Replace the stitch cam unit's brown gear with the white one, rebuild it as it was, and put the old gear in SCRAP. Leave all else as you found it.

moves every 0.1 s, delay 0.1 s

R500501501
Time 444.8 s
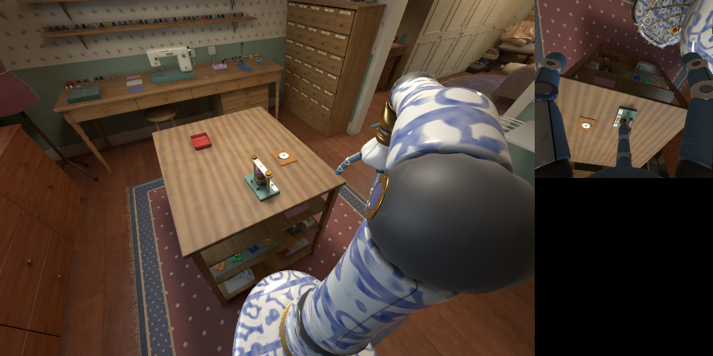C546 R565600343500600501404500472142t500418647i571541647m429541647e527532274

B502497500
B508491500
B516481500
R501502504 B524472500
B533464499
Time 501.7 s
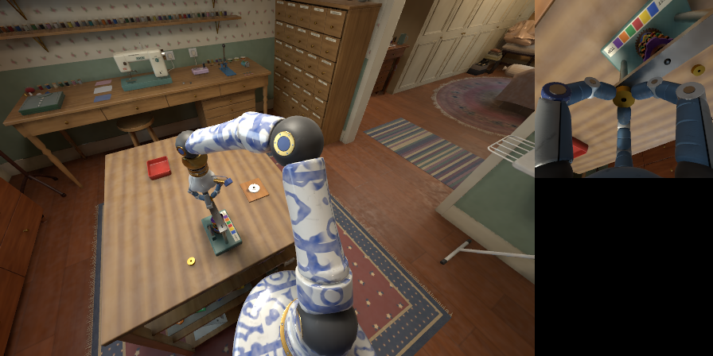C547 R444645363500600500453500412021t500481631i516509632m484509632e512556326

R501500500500439500500t500502499i497498498m503498498e512511514
R501500501500443500500t500499500i501500500m499500500
R500500501500464500500t500499500i501501500m499501500
R500501500500486500500t500498500i502501500m499501500
Rt500497499i502501499m500501499
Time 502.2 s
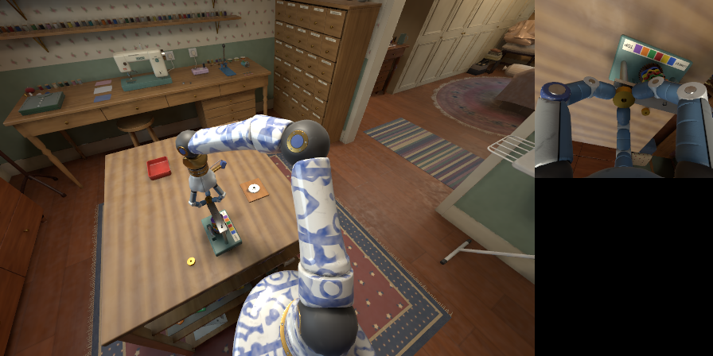C547 R444645363500600500535501406025t500480632i517510632m481510633e516561331

Rt500497500i502501500m499501499
R500501500500504500500
R500501499500525500500m500501499
R500501499500547500500
R500500499500558500500m499501500
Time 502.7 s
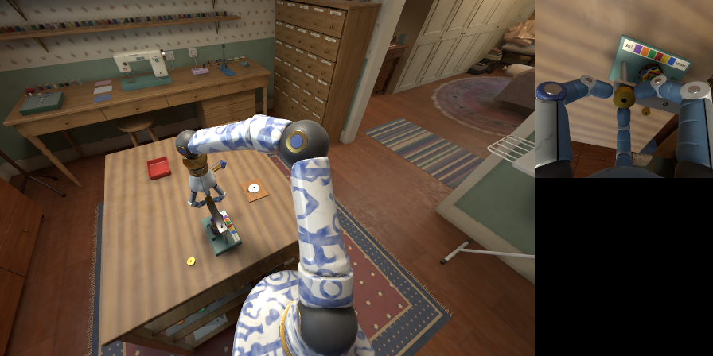C547 R444645363500600500514500401030t500477632i520511632m481511632e514559329

R500500500500560500500i501501500m499500501
R500501501501561500500
R500501500501561500500t500500501m499500501
R500501499500560500500e492492489
R500501500500560501500
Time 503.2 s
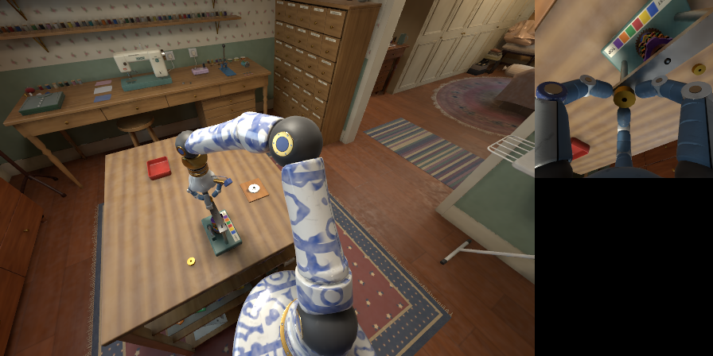C547 R444645363500600501426500433031t500476632i520512632m480512632e510554323

R500501500500561500500
R500501499500561500500
R500500500500560500500
R501501500500561500500
R500501500500560500500
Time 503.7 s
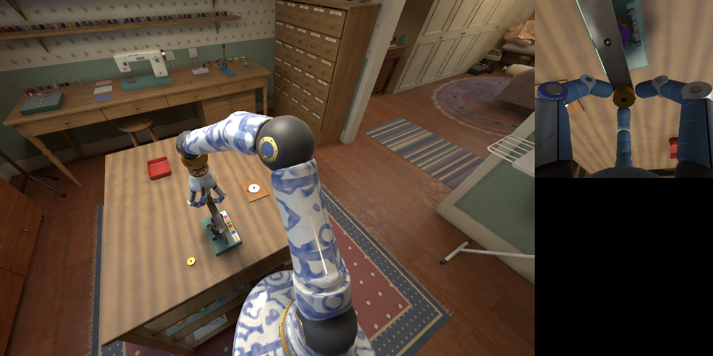C547 R444645363499600500411499546031t500476633i520512632m479512632e503551316

R500501500501560500500
R500501500501560500500
R500501500500561500500
R500501500500560500500e493499493
R500501500500560500500
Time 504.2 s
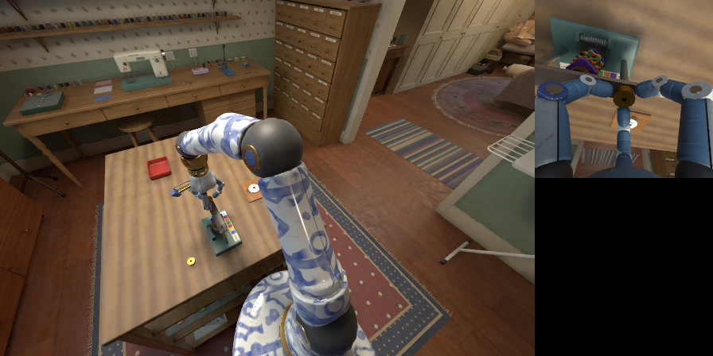C547 R444645363500600501490499599031t500476633i520512632m479512632e499549312

R501501500500561500500
R500501500500561500500
R500501500501561500500
R500500499501560500500
R500500499500561500500
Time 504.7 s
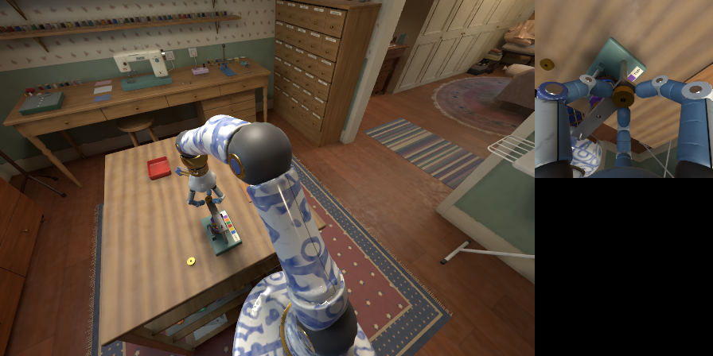C547 R444645363500600500584500554031t500476633i520512632m479512632e494549308

R500501500500561500500t500503500i498499500m502499500
R500502500500561500500t500505500i496498500m504498500
R500501500500556500500t500505500
R500501500500536500500t500504500i496498500m504498500
Rt500498499i496497500m504497500
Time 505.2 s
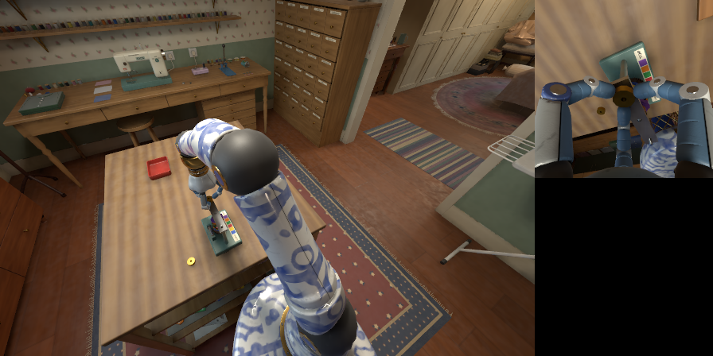C547 R444645363499600500587501451025t500480633i518511632m482510633e489549304

R501501500t500501498i497498498m503498498
Rt500505496i493496495m507495495
R500501500500496500500t500510495i488494492m512493491
R500501500500476500500i490495493m511494492
R500500500500453500500t500506497i492496495m508495495
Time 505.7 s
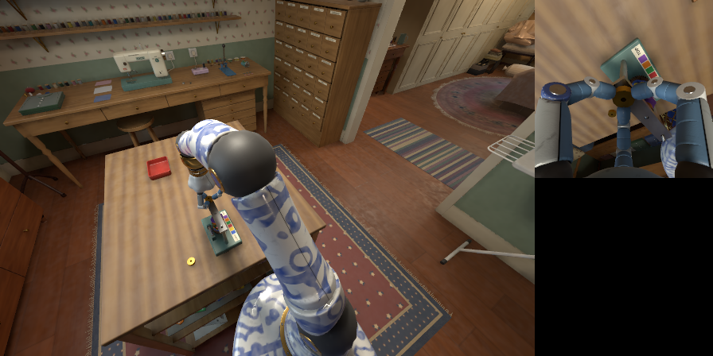C547 R444645363499600500582501443022t500481632i516509632m484509632e489549303

R500500500500441500500i492495495m509496494
R500500500500440500500t500507496i491494494m511495493e513499509
R500500500500440500500t500508496i490493493m512494492
R501500500500440500500t500508495i489492492m513494491
R501500500500439500500
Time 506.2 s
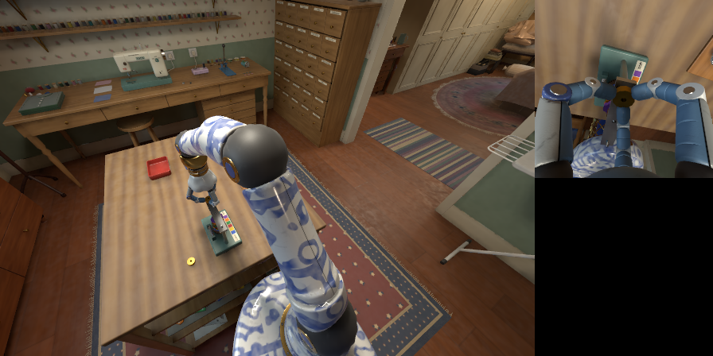C547 R444644363500600501593500536021t500481632i515510632m484509632e494549307

R501500500500439500500
R500500500499440500500
R500500500499439500500
R501500500500440500500
R501500500500440500500
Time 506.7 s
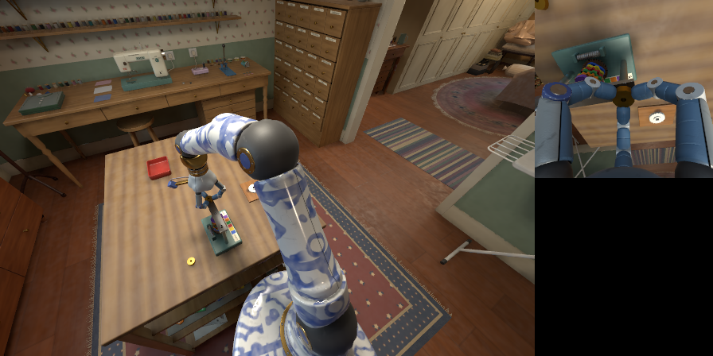C547 R444644363500600501499499600021t500481632i516509632m484509632e499549312

R501500500499439500500
R501500500499439500500e513503511
R501500500500440500500
R501500500500440500500
R501500500500439500500
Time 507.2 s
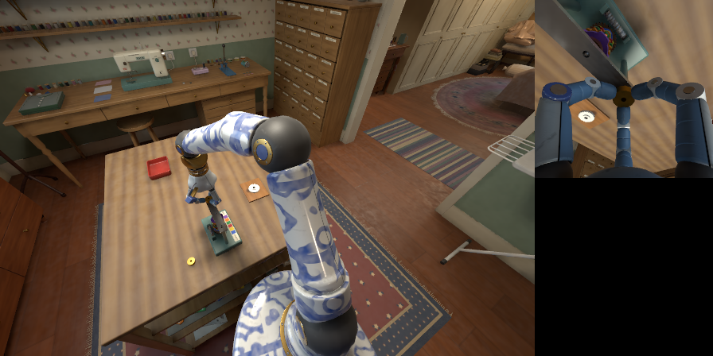C547 R444644363499600501416499554021t500481632i516509632m484509632e504551316

R501500500500440500500
R501500500500440500500
R501500500499439500500
R501500500500439500500e512508514
R501500500500439500500
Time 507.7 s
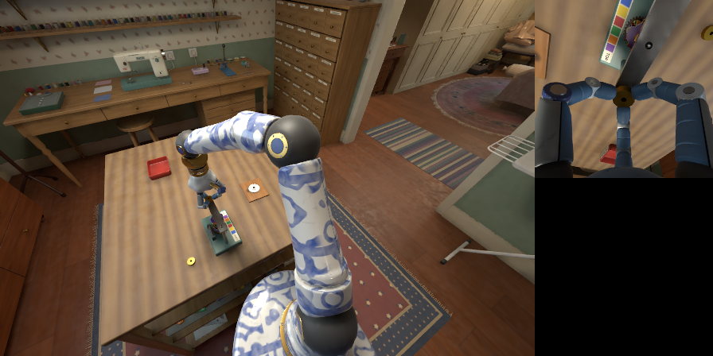C547 R444644363499600500414500450021t500481632i516510632m484509632e509553322

R501500500500440500500
R500500500500440499500t500506497i492493494m510495494
R500500500500440500500t500502499i497498498m504498498
R500500501500443500500t500499500i500501500m500501500
R500500501500464500500t500499500i501501500m499501500
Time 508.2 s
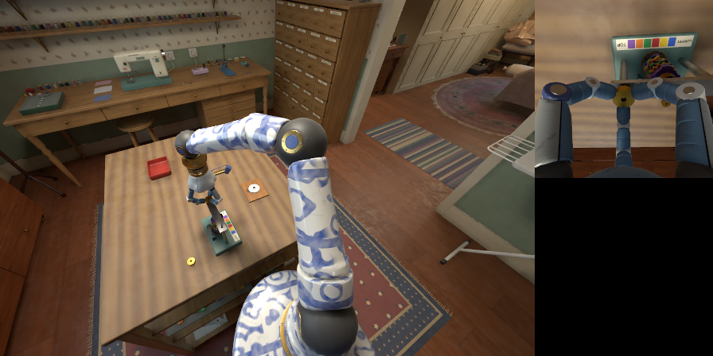C547 R444644363500600500516501401022t500481632i516510632m483509632e516560330

R500501500500486500500t500498500i502500500m499501500
Rt500497499i502500499m499501499
Ri503501499m498501499
Rt500498500i502501500
R500501500500504500500
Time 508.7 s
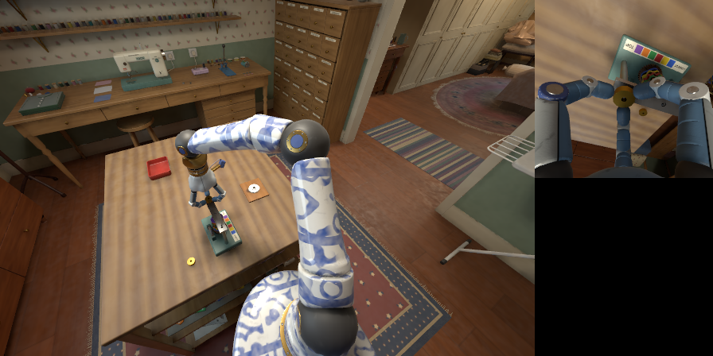C547 R444644363500600501537501407027t500478631i518511632m481510632e516560330

R500501500500524500500t500499501i501500501m499501501
R500501500500547500500e494492491
R500501499500558500500
R501501500500561500500i501500500
R500501500500561500500
